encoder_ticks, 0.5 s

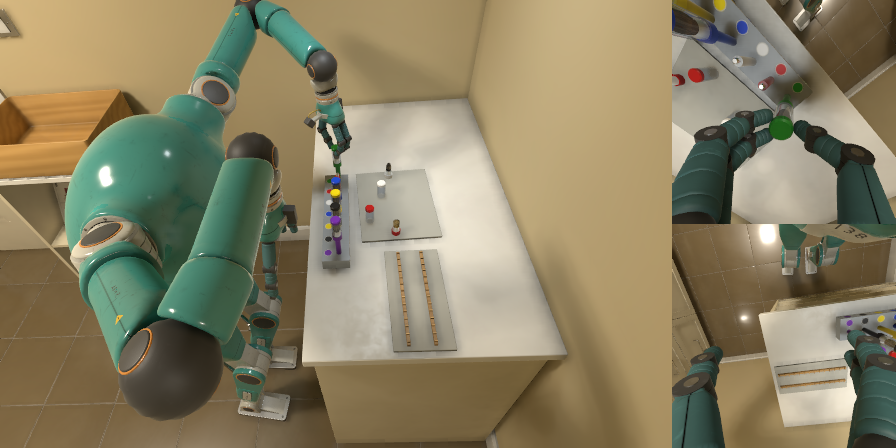R joints 115 72 -66 137 120 -90 3, 278 -142 1078, 0 0 -100, 0 100 0, 126, tips 0 -75 146, 12 74 147, -12 74 147. L joints 66 107 -51 137 100 -74 8, 323 332 964, 6 -4 -100, -74 67 -7, 20, tips 0 18 145, 12 -20 147, -12 -18 147. Torso joints 460. Base. Camera 468 -575 1670, -12 65 -75, 99 10 -7
3362,2863,1297,3610,3414,1023,2081,126,0,-75,146,12,74,147,-12,74,147,2794,3268,1465,3602,3189,1211,2136,20,0,18,145,12,-20,147,-12,-18,147,460,0,0,2048

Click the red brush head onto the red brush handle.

3359,2864,1296,3609,3412,1024,2078,126,0,-75,146,12,74,147,-12,74,147,2931,3130,1451,3533,3208,1074,2211,31,0,24,146,12,-24,147,-12,-24,147,461,0,0,2048
